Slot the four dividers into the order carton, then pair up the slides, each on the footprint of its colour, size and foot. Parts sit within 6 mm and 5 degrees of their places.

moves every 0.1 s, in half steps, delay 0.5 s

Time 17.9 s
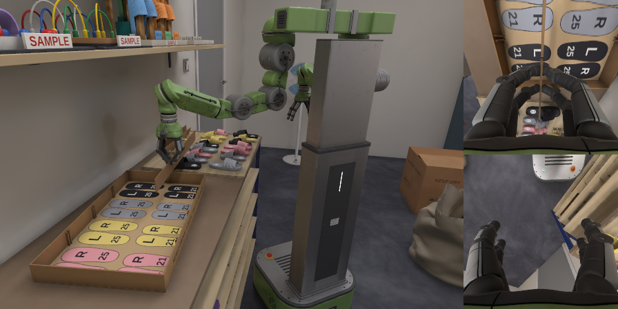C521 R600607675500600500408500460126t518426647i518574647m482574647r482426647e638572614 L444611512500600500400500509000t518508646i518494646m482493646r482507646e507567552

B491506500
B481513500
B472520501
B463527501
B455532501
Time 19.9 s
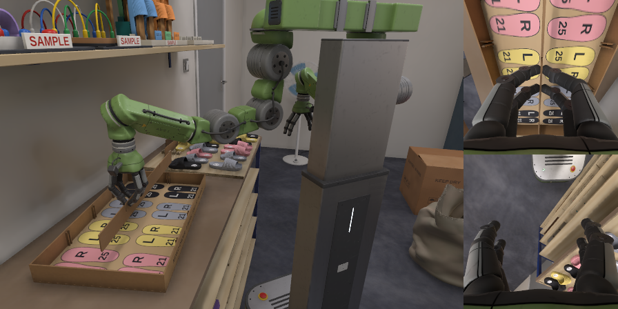C521 R584606601500600500409500459126t518426647i518574647m482574647r482426647e623572543 L429611437500600500400500508000t518508646i518494646m482493646r482507646e492567479

hold
hold
hold
hold
hold
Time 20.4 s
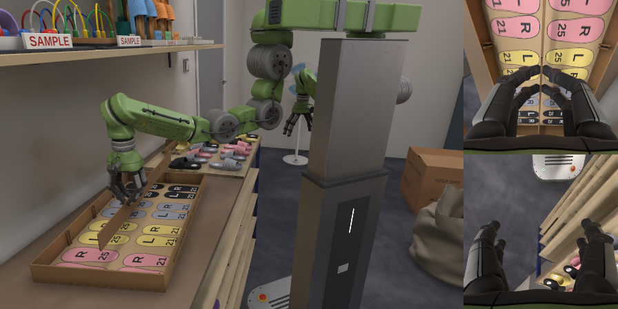C521 R583607601500600500409500459126t518426647i518574647m482574647r482426647e622572540 L429611437500600500400500508000t518508646i518494646m482493646r482507646e492567477

L502502502
L502506500
L502508500
L502510500
L502508500
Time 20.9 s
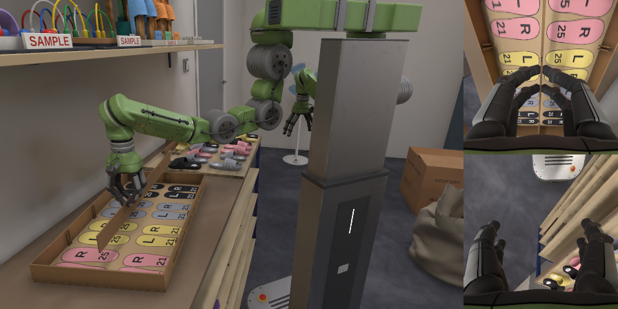C521 R583607600500600500409500459126t518426647i518574647m482574647r482426647e622572540 L429611436500600500400500508000t518508646i518494646m482493646r482507646e492567477

L502504500
L502502500
hold
hold
hold
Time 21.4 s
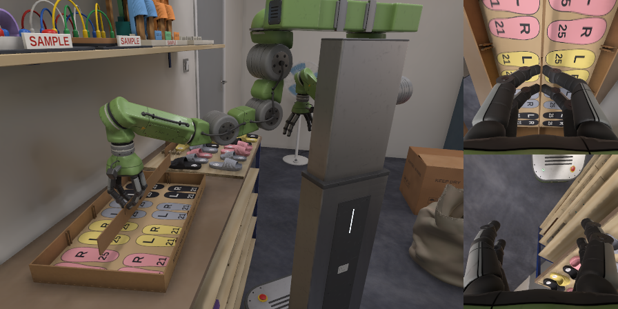C521 R583607600500600500409500459126t518426647i518574647m482574647r482426647e622572540 L429613436500600500400500508000t518508646i518494646m482493646r482507646e492568477

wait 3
L500504500
L498512500498498500500
L496514499
L496514499498498500500
L498514498498498500500t500491495r500490496
L500514498
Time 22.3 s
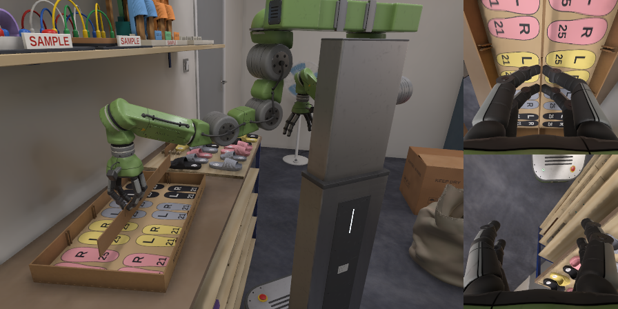C521 R583607600500600500409500459126t518426647i518574647m482574647r482426647e622572540 L429614436500600500400500508000t518508646i518494646m482493646r482507646e492569477

L500512500498500500500
L502510500
L502510502
L502508502
L502506504
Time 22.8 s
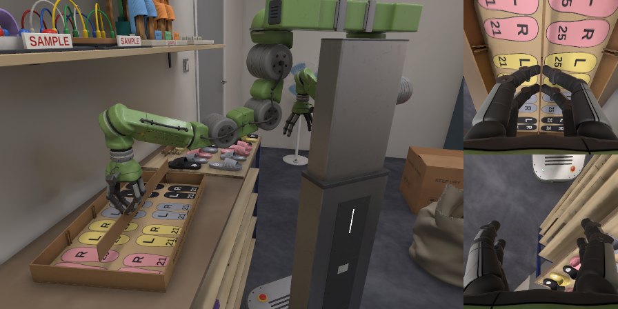C521 R583607600500600500409500459126t518426647i518574647m482574647r482426647e622572540 L427618436500600498400500507000t518508646i518494646m482493646r482507646e491571477

L503506506
L502508504502500500500
L502508500
L502510498502500500500
L502512498502500500500
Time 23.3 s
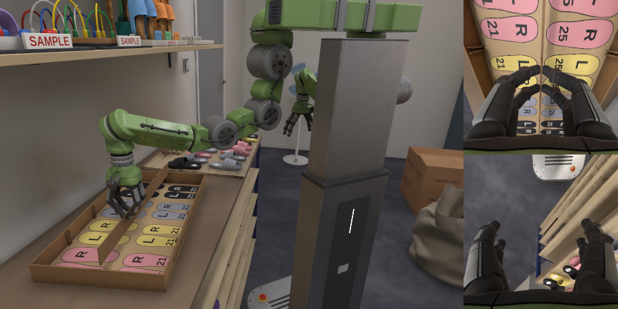C521 R583607600500600500409500459126t518426647i518574647m482574647r482426647e622572540 L427621436500600498400500507000t518508645i518494646m482493646r482508646e492573477

L502516498
L502518500
L502520500
L502522500
L502526500
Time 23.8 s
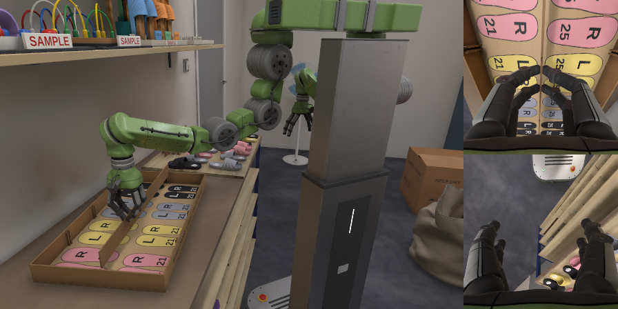C521 R583607600500600500409500459126t518426647i518574647m482574647r482426647e622572540 L427624436501600499400501507000t518508645i518494646m482493646r482508646e491574477

L500524500
L502522500
L502516500
L502514502
L502508502
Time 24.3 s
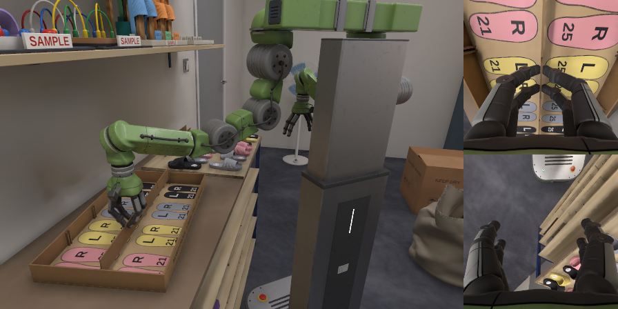C521 R583607600500600500409500459126t518426647i518574647m482574647r482426647e622572540 L427629436501600499400501507000t518508645i518494646m482493646r482508646e492576477

hold
L504504499
L502504500
hold
Lt500493497i500509496m500508497r500492497
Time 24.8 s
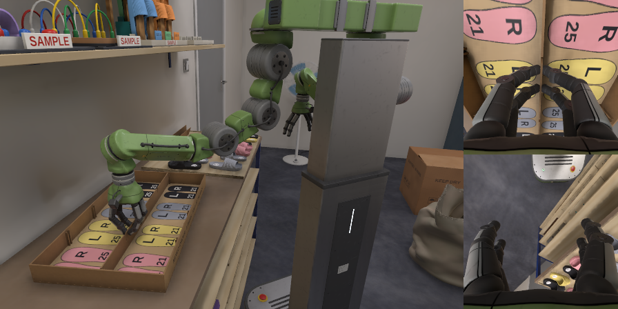C521 R583607600500600500409500459126t518426647i518574647m482574647r482426647e622572540 L427635436501600499400501507000t518508645i518494646m482493646r482508646e492578477

Lt500498499i500503499m500503499r500497499
Lt500501500i500499500m500499500r500501500
Lt500501500i500499500m500499500
Lt500502500i500498500m500498500r500502500
hold
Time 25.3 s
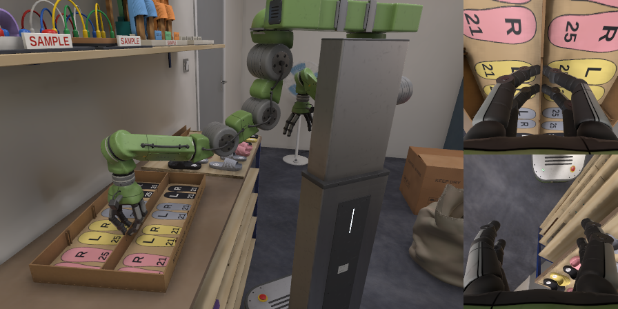C521 R583607600500600500409500459126t518426647i518574647m482574647r482426647e622572540 L427635436500600499400500507000t518508646i518493646m482493646r482508646e492578477

hold
Li500499500m500499500r500501500
L502496502i500497500m500498500r500502500
L502488502t500501501
L502476502m500498500
L502462502500498500500t500501501
L501450508500494500500t500501500
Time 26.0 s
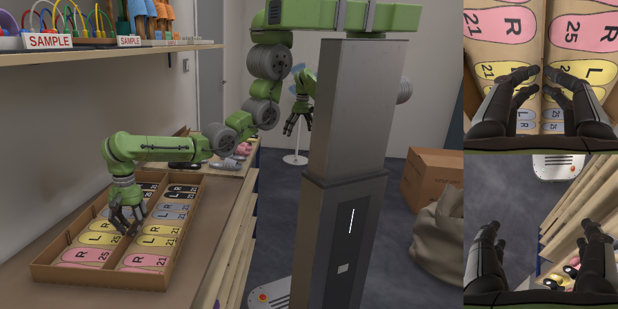C521 R583607600500600500409500459126t518426647i518574647m482574647r482426647e622572540 L427635436501600499400501507004t518510646i518491647m482490646r482510646e492578477

L498446533502480498500
L496450563501462496500
L490464596501442494500
L487480621503426492500
L487492633505416491500
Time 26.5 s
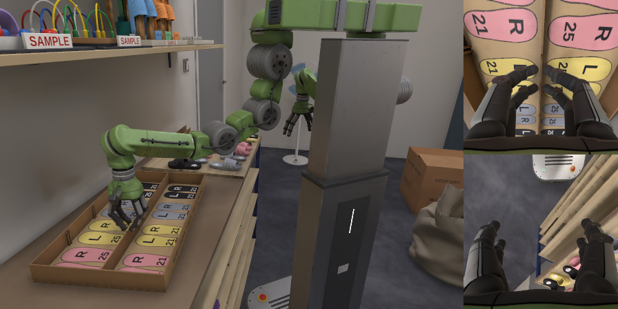C521 R583607600500600500409500459126t518426647i518574647m482574647r482426647e622572540 L427628437500600499400500505008t518512647i518488647m482488646r482512646e492576477

Re500502500 L487498635507414491500e497498543
L487502635509414491500
L487500635509414493500
L487500635509416495500
L487498635512414496500
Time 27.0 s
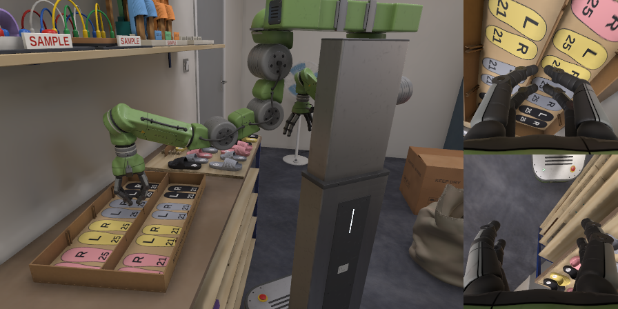C521 R583607600500600500409500459126t518426647i518574647m482574647r482426647e622572540 L425620462505600502412506453008t518512646i518488647m482488646r482512646e491576487

L489498634512414498500
L489500634512414500500
L489500636512416500500
L491498636512416502500
L491498634511414505500
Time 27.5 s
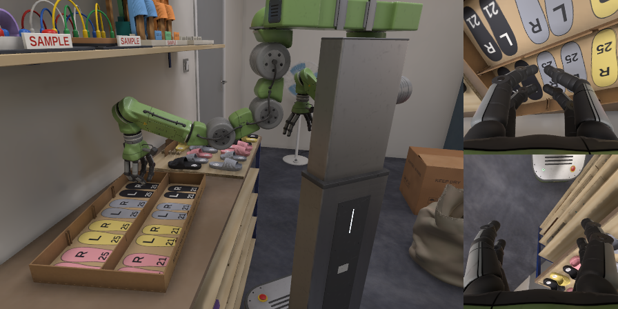C521 R583607601500600500409500459126t518426647i518574647m482574647r482426647e622572540 L421621497505599513470514406008t518512646i518488647m482488646r482512646e491581497

L491498636511414507500
L491498636509416507500
L489500636509416509500
L490504624507422509500
L492510612507430509500
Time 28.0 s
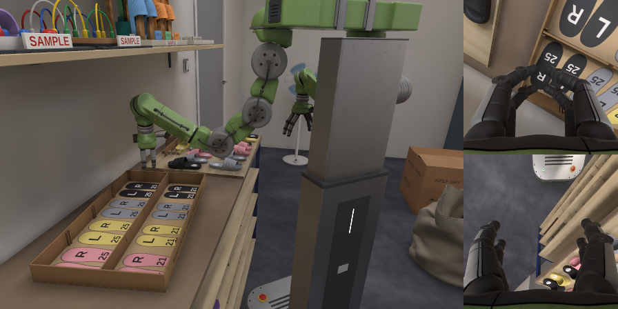C521 R583607601500600500409500459126t518426647i518574647m482574647r482426647e622572540 L417621533490597520544522413008t518512646i518488647m482488646r482512646e493591508

L495512587505446507500
L496512561503462506500
L496510535502478504500
L500508516502488504500
hold
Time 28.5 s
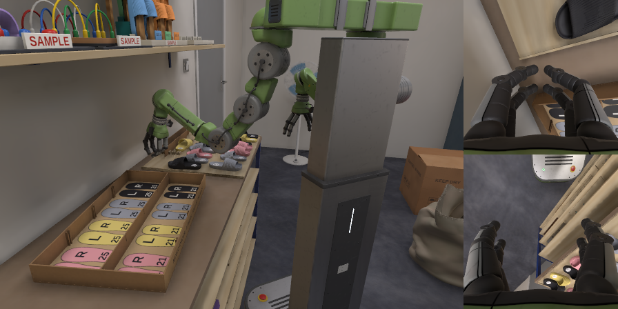C521 R583607601500600500409500459126t518426647i518574647m482574647r482426647e622572540 L414622563473596512586529458008t518512646i518488647m482488646r482512646e494592520

hold
hold
hold
hold
L502498498
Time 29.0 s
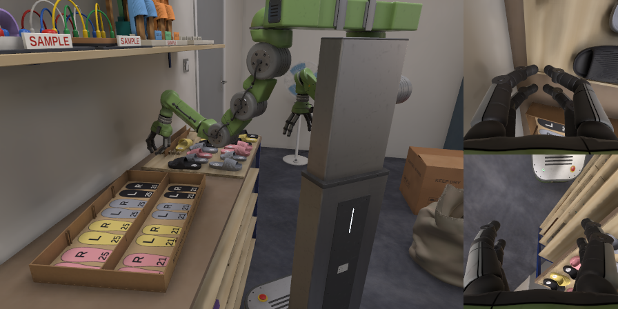C521 R583607601500600500409500459126t518426647i518574647m482574647r482426647e622572540 L413625575467594506593533482008t518512646i518488647m482488646r482512646e493589528

hold
hold
L502498498
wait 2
B504498500
B510493500
B518488500
L503498508498500500500 B525483500
L503498508 B532478500
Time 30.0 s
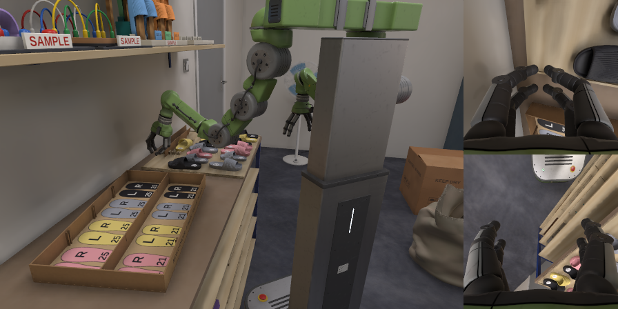C521 R583607601500600500409500459126t518426647i518574647m482574647r482426647e622572540 L413625575467594507593533482008t518512646i518488647m482488646r482512646e493589528

B538474500
L502500502 B544470500
B548467500
B552464500
B555463501
